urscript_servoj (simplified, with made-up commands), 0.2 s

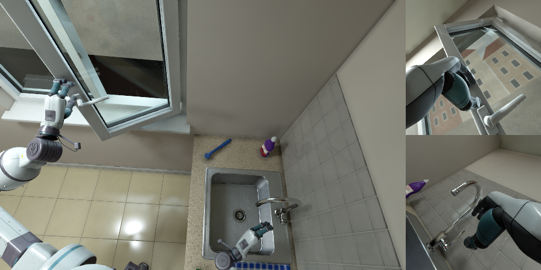R joints 108 81 -118 135 -36 -93 94, 622 -467 348, 69 -60 -40, 50 -1 87, 70, tips 22 13 154, 30 104 154, 5 103 155. L joints 26 90 33 128 17 -63 63, 621 529 813, 84 42 -34, -33 -9 -94, 42, tips 22 -27 154, 30 -89 155, 6 -89 154. Torso joints 481. Camera 343 -168 1541, 45 17 -88, 47 -88 7
right: servoj([1.8879, 1.4127, -2.0568, 2.3557, -0.6242, -1.6250, 1.6453])
right: rq_move(105)
right: set_thumb([0.022, 0.013, 0.154])
right: set_index([0.030, 0.104, 0.154])
right: set_middle([0.005, 0.103, 0.155])
left: servoj([0.4487, 1.5650, 0.5720, 2.2416, 0.3051, -1.1054, 1.1076])
left: rq_move(165)
left: set_thumb([0.022, -0.027, 0.154])
left: set_index([0.030, -0.089, 0.155])
left: set_middle([0.006, -0.089, 0.154])
set_torso([0.481])

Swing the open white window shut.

right: servoj([1.8874, 1.4118, -2.0569, 2.3544, -0.6244, -1.6257, 1.6457])
right: rq_move(104)
left: servoj([0.4114, 1.5737, 0.5218, 2.1212, 0.1726, -0.9747, 1.2192])
left: rq_move(164)
left: set_middle([0.006, -0.090, 0.154])
